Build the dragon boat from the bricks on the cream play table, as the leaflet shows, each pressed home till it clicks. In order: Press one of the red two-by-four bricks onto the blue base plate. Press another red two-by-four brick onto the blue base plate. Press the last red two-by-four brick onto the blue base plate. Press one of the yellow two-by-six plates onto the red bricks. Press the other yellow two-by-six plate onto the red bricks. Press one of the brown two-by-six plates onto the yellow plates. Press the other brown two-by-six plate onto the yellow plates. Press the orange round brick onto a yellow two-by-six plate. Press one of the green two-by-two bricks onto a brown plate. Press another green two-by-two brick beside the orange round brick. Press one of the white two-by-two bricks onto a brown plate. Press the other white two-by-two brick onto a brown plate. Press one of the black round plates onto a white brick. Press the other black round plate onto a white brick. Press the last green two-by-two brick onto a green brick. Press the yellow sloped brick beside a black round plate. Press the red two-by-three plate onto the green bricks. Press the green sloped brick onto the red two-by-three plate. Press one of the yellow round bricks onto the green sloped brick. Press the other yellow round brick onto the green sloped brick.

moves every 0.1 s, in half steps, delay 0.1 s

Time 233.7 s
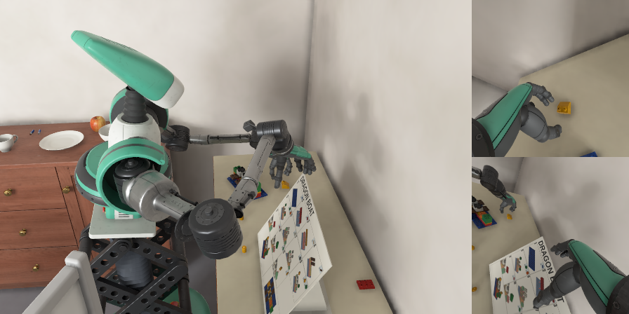C530 R535663504500600500571500571096t515488623i521606624m504606625r487607622l472604602e487633409 L540729608500600499415499448050t515486624i524420625m506421625r490460566l479461560e436689616

L506502499500464500500
L506502499500464500500
L504502498500464500500
L505502497500464500500
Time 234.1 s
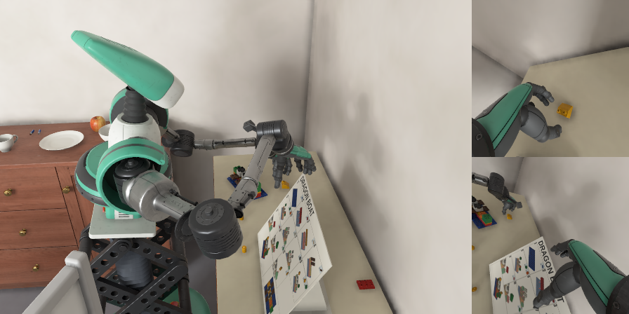C530 R535663504500600500571500571096t515488623i521606624m504606625r487607622l472604602e487633409 L541730608500600499432499426050t515486624i524420625m506421626r490460566l479461560e441691610

L505502497502462501500
L504502498502462501500e531498474
L506502499500464500500
L506504499500464500500
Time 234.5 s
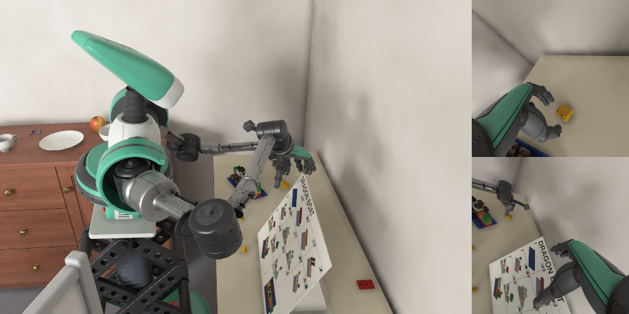C530 R535663504500600500571500571096t515488623i521606624m504606625r487607622l472604602e487633409 L542731607500600499456499410050t515486624i524420625m506421626r490460566l479461560e447692604

L507502498500464500500
L507502498502466501500
L507504498502472501500
L507504498500478500500
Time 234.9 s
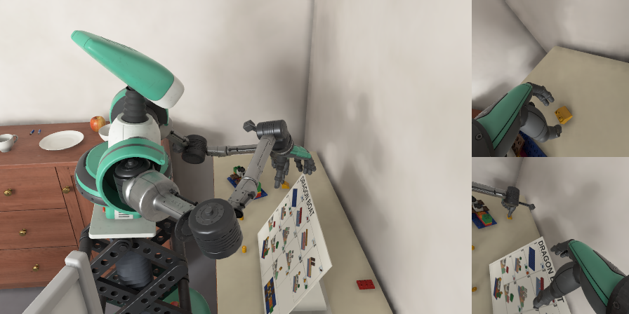C530 R535663504500600500571500571096t515488623i521606624m504606625r487607622l472604602e487633409 L543731607499600499482499402050t515486624i524420625m506421625r490460566l479461560e454691597

L507504498500484500500
L507504498500490500500
L504502498
hold
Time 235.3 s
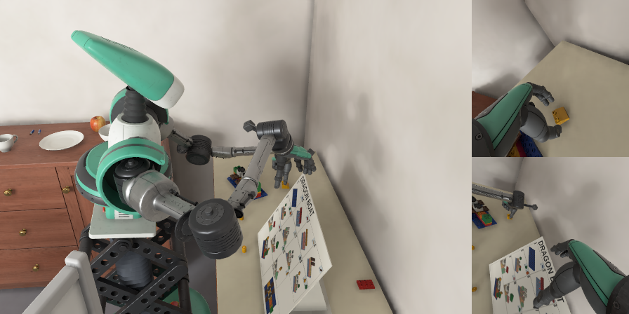C530 R535663504500600500571500571096t515488623i521606624m504606625r487607622l472604602e487633409 L545733606499600499495499400050t515486624i524420625m506421626r490460566l479461560e459689593

hold
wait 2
L499512502t500499500m500501500
L497526503500498500500t501492499i500504500m500504499r500500499l500500499
L499530502t500498500i500502500m500502500r500501500l500501500
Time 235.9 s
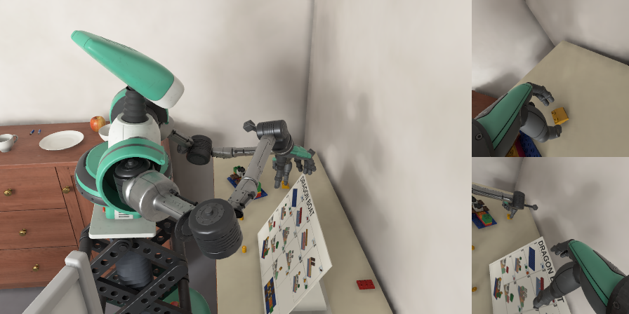C530 R535663504500600500571500571096t515488623i521606624m504606625r487607622l472604602e487633409 L545735607499600499495499400049t515485624i524420625m506421625r490460566l479461560e459690593

L500524500t500495500i500503500m500503500r500500499
L500514500t500502500i500501500m500500501r500500501
L500506500t500501500
hold
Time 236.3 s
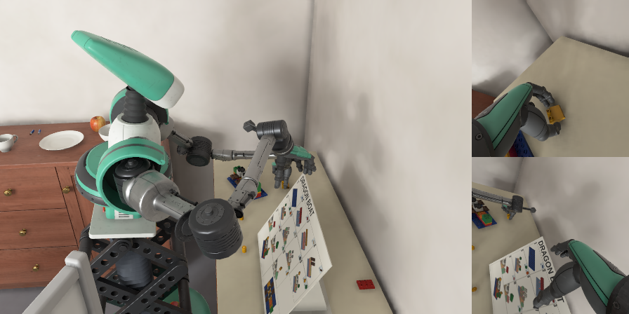C530 R535663504500600500571500571096t515488623i521606624m504606625r487607622l472604602e487633409 L545739607499600499496499400042t515481624i524423625m506424625r490460566l479461560e459690592

L500500500m500500499l500499500
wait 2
L497500500t500495500i500506500m500506500
Lt500489500i500511500m500511500
Lt500489500i500512500m500511500
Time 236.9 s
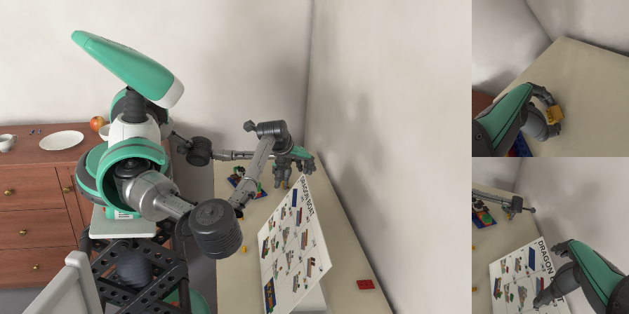C530 R535663504500600500571500571096t515488623i521606624m504606625r487607622l472604602e487633409 L545739607499600499496499400038t515480624i524427625m506427625r490460567l478461560e458690592

L500498500t500499500i500501500m500501500r500500499
L500484500t501486496i499506498m500505497r500500498l500500499
L500468500500504500500t503470489i498513495m499513494r500500497l501500497
L497454503500512500500t505461483i497520493m499519492r500500497
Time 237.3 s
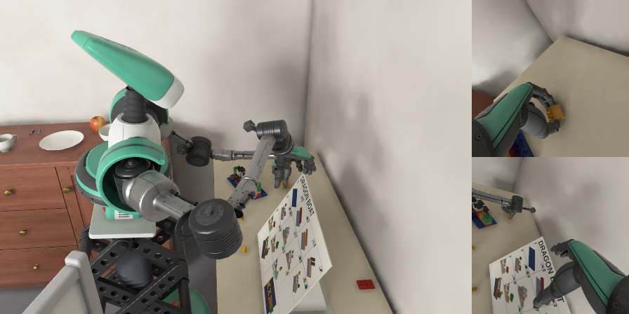C530 R535663504500600500571500571096t515488623i521606624m504606625r487607622l472604602e487633409 L545738607499600499496499400028t515475624i524432625m506432625r490460566l478461559e459690592

L492446506500520500500r500500497l501499497
L483442517500528500500t505461482i498522492m499520491r500500497e468498549
L474444528500534500500r500500497l500500498
L464456541500534500500r500500497l500500498
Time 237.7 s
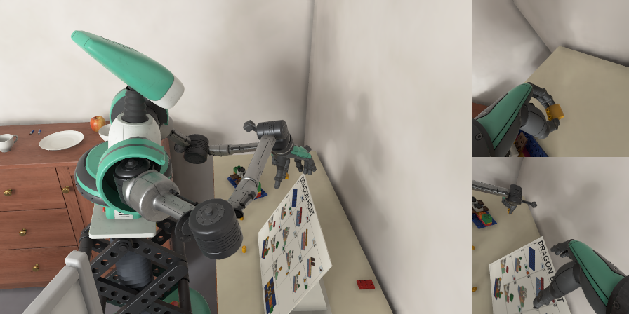C530 R535663504500600500571500571096t515488623i521606624m504606625r487607622l472604602e487633409 L543727609500600499481499402025t515473624i523432625m506433624r490460562l479460556e454690599

L457472547500534500500
L451484551500534500500t504462483m500520492r500499497l500499498
L447492550500534500500
L442496543499534502500
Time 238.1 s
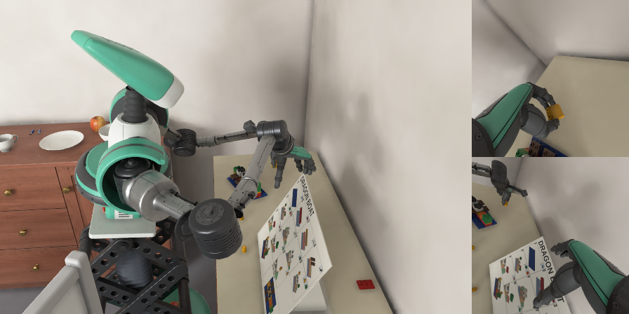C530 R535663504500600500571500571096t515488623i521606624m504606625r487607622l472604602e487633409 L534720619500600500457500410025t515473624i524432625m506433624r490460559l479459553e440690612

L437498536499534502500t504464484i497520493m499519492r500499499l500499498
L433496528500534500500
L430496520500534500500t504465485i497520494m499518493r499499499
L427496510500534500500r499499499e405450544
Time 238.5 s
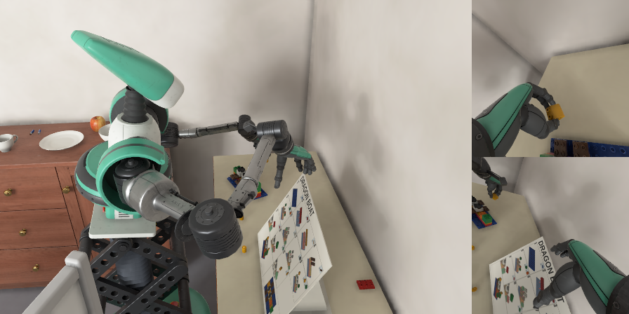C530 R535663504500600500571500571096t515488623i521606624m504606625r487607622l472604602e487633409 L520719627500600500435500424025t515473624i523433625m506433625r490459557l478458551e421686623

L428498503499534502500
L433500497499534502500t503466486i498519494r500499499
L437502495497530500500
L446508497499524502500t503468487i498518494m500516493
